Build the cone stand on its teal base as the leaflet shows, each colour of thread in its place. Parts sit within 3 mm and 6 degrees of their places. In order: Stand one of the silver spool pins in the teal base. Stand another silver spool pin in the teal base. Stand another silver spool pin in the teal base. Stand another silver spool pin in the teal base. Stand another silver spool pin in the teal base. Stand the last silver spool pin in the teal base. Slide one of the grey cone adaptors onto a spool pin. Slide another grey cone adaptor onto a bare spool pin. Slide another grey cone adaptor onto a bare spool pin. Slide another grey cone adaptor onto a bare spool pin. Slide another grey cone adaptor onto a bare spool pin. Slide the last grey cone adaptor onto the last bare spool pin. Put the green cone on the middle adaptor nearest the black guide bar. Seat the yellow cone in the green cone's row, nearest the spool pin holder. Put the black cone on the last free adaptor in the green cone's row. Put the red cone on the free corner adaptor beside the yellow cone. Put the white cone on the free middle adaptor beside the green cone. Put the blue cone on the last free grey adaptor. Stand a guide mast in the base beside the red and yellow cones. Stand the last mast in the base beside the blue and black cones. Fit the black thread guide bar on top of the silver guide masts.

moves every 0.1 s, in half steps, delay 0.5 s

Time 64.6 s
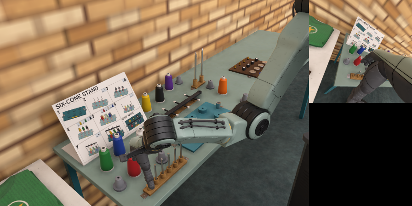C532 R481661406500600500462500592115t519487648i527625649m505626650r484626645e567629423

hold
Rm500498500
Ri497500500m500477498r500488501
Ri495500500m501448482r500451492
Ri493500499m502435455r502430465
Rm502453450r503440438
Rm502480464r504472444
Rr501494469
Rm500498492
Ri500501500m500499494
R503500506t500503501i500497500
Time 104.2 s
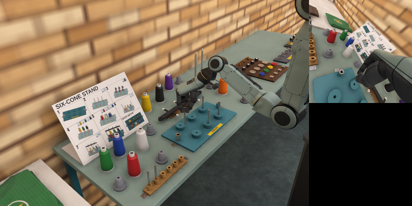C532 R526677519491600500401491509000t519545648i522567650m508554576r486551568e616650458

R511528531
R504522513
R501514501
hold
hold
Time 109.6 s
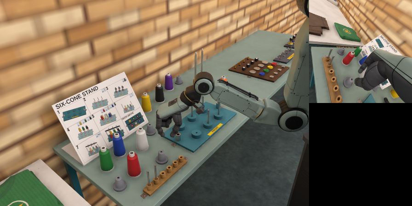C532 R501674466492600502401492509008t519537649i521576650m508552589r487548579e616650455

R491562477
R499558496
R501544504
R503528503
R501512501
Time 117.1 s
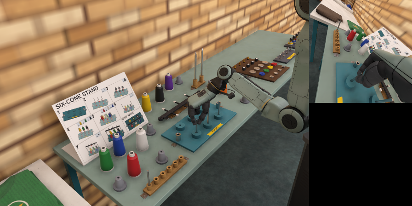C532 R538691510492600498402492483000t519545648i522567650m508554576r487552567e621650452

R500464500t500496500i499505500
R497448497t500493500i499508500m500500502r500498505
R483444477i499506500m500499509r500496508
R467450453t501497500m500499506r500497509
R450468431m500497506r500499507
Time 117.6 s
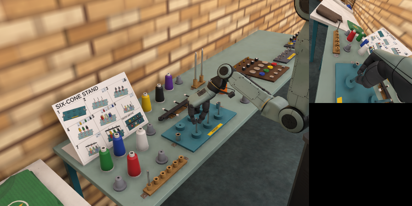C532 R538689510492600498402492483000t519543649i522569651m508554576r487552567e621650452

R442486417m500499505r500500505
R436494411
R436498411
R438498412m499501502
R439498411
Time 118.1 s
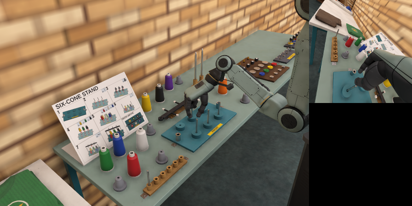C532 R533676503492600499402492483008t519537649i521576651m508553583r487548576e620650453

R438498410
R436498411
R436498411m500500501
R436498411
R438498412
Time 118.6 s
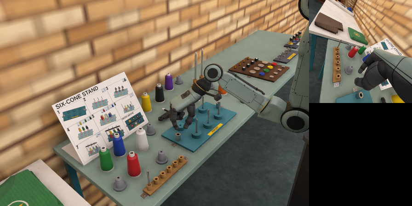C532 R516674479493600499402493483008t520537649i521576651m508552588r487548579e621650453

R438500412
R436502411
R439508414
R450530431
R466554455
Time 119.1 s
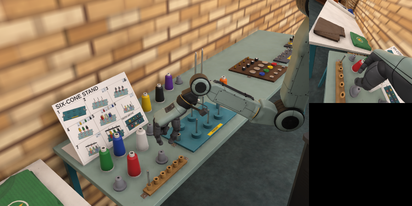C532 R497674452492600499402492483008t520537649i521576651m508552590r487548579e610649455

R483564477
R496560496
R501546501
R501528501
R501514501
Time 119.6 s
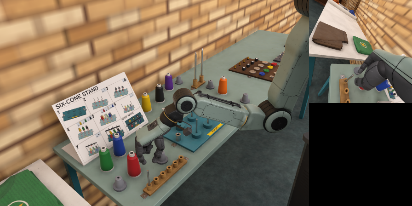C532 R483678432492600499402492483008t520537649i521576651m508552590r487548579e599648453

hold
hold
R500500500
hold
hold
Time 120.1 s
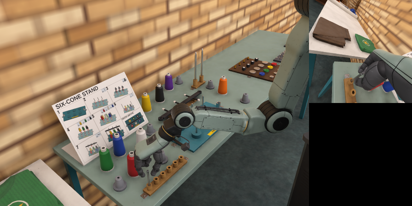C532 R482690431492600499402492483008t520537649i521576651m508552590r487548579e600648452

Rt500502500i501496500
Rt500505500i501493500
Ri501493500
Rt500505500i501493500
Rt500504500i501493500
Rt500504500i501494499
Rt500502499
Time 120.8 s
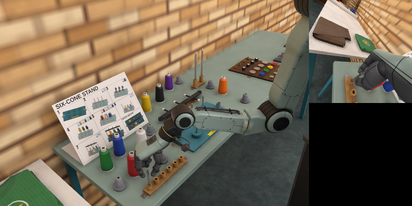C532 R482690431492600498402492483006t520538649i521574651m508552590r487548579e600648452

Rt500506498i500493497m500500498r500500499
Rt501510496i501490496m500500496r500500496
Rt501511496
Ri502490497m500500496r500500496
Rm500500496r500500497
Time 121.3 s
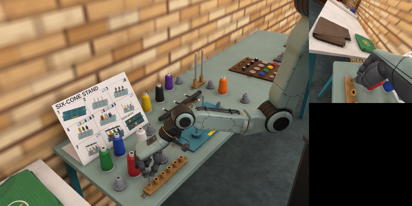C532 R482690431492600498402492483000t520542649i522566651m508552590r487548579e600648452

Rr500500497
Ri501489496m500500496r500501497
hold
R500498500t502510497m500500496r500501497
R500490500
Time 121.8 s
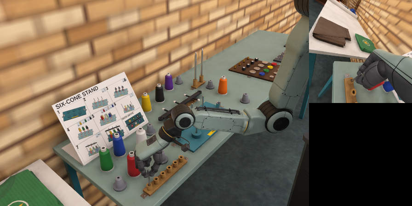C532 R482691431492600498402492483000t519543648i522565651m508552584r487549574e600648452

R500480500m500501497r500501497
R501464501
R503452506
R510448530i502490497m500501498r500501499
R520456557
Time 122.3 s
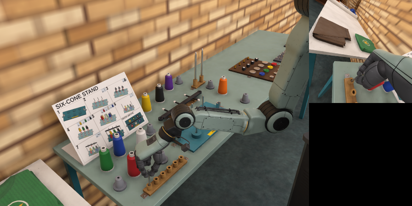C532 R482690431492600498402492483000t519543648i522564650m508552579r487550570e600648452

R531474579
R537492593
R538498598
R538500598
R537500596
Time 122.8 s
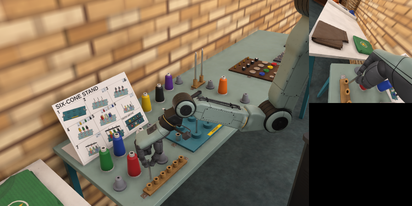C532 R483679435491600499402491483000t519543648i522564651m508554576r487551568e599648453

R537502596
R537500599t503511497
R537500599
R538500598
R537500596
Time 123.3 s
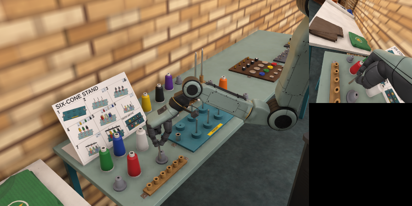C532 R493677461491600498402491483000t519543648i523564651m508554575r487551567e607649457

R537500596
R537500599
R538500598
R537502596
R534504590
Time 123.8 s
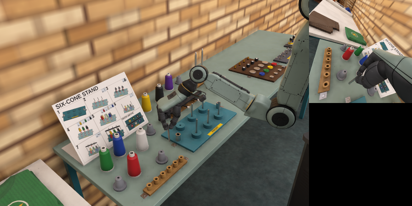C532 R504677488491600498402491483000t520543648i523565651m508554575r487551567e610649459

R531508582
R524518564
R517528542
R509526520
R503520506
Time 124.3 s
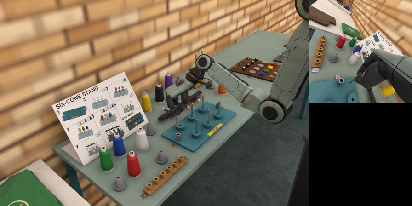C532 R514677514491600498402491483000t520543648i523565651m508554575r487551567e607648467

R500512500
hold
hold
Rt504510497i501490496
hold
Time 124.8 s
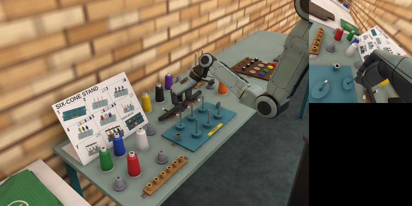C532 R519683527491600498402491483000t520543648i523565651m508554575r487551567e605647473

hold
R497500500497500506500
R497500500496500510500
hold
hold
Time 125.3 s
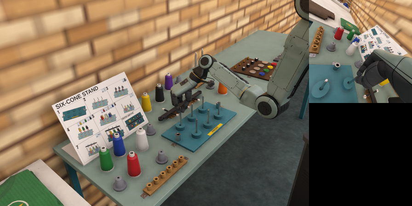C532 R519684527492600498402492483000t520543648i522564651m508554575r487551567e605647472

Rt501511497
R499500501
hold
hold
hold
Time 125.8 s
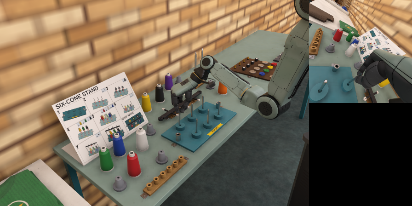C532 R519684527487599497402487483000t521543648i522565650m508554575r487551567e606648472

R500500500500500497500
R500500500501500493500
R500500500501500493500
R499498501503500494500
R499498501501500496500
hold
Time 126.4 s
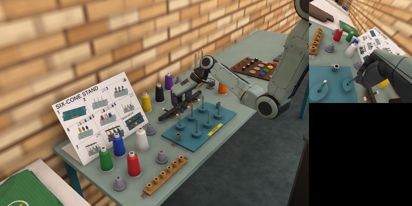C532 R518684527487599497402487483000t521543648i522565650m508554575r487551567e606647472

hold
hold
hold
hold
hold
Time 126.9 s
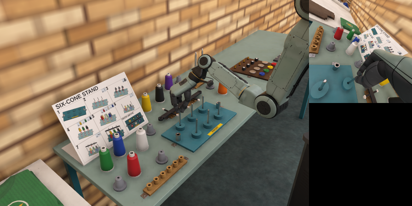C532 R519684527493600498402493483000t521543648i522565650m508554575r487551567e604647473

R501500499t501510497
R501502499
R501504499
R500506500
R500508500
R500510500
R500510500
R500510500
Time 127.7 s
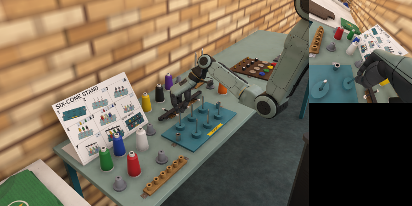C532 R519684527493600498402493483000t521543648i522565650m508554575r487551567e604647473

R501510499
R500512497
R499512499
R500510500
R500510500
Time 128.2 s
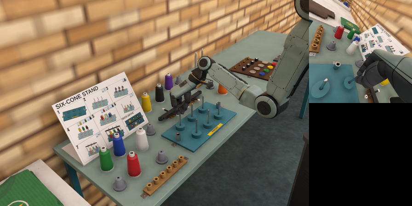C532 R519686527493600498402493483000t521543648i522565650m508554575r487551567e605647473

Rt500510497
R500502500
hold
hold
hold
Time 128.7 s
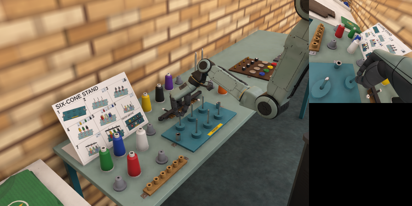C532 R519690527493600498402493483000t521543648i522565650m508554575r487551567e605647472

Rt501504499i501498499m500499503
Rt500489502i499518503m499497523r500500501
Rt500469504i504544503m498520559r500498505
Rt499453501i506548500m498561568r500499506
Rt500458498i507533498m501568549r500497509
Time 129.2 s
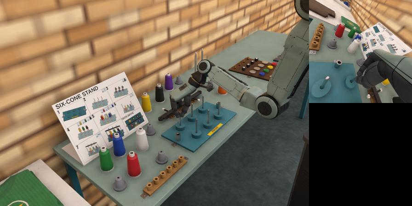C532 R519691527493600498402493483000t520543648i522565650m508554575r487551567e605647472

Ri506521496m502552516r500498508
Rt500486497i503512497m502523501r500499506
Rm501510499
hold
hold
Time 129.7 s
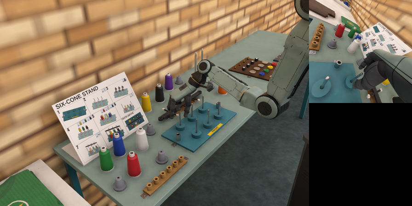C532 R519690527493600498402493483052t519516652i525603654m506571634r487550572e605647472

R500490500t500501501i500496501m500499500
R500480500t500505501i500493501m500495500
R500464500t500508501i500490500m500491500
R499452496t500511501i501490500m500489500
R486446480t500510501i501490500m500489500
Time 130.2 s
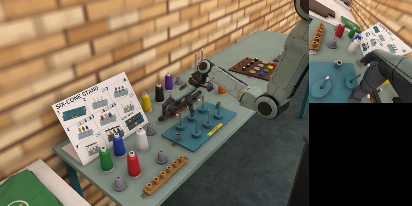C532 R519690527493600498402493483115t519488648i530625649m508625650r487548580e605647472

R470452462i500490500m500490500
R455472441t500504499i500489500m500490500
R442494425501500499500t500503498i500489500m500489500
R438506418t500506499i500489500m500489500
R436508417t500508500i500490500m500489500
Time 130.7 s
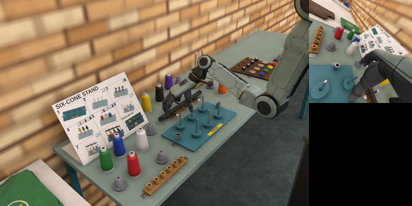C532 R518683527493600498402493483102t519494648i530614650m508617650r487548580e604647473

R438510418t500510500i500495500m500495500
R439510417499500499500t500511500i500497500m500495500
R439510417t500510500m500496500
R438510418t500499500i500498500m500498500
R436508419t501503499i500497499m500496499r500500498
